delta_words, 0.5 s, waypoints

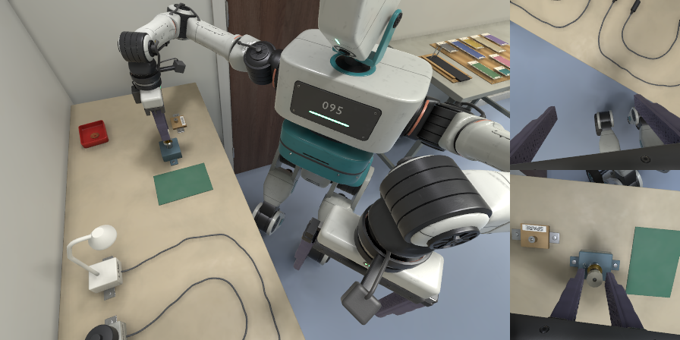R -255 557 572, 0 100 0, 31 0 -95, 34. L 153 439 111, 0 100 0, -86 0 51, 128. Base. Camera 654, 3 79 61, 100 -4 0

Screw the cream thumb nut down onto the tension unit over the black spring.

R right 0 ccw 59 B500500500
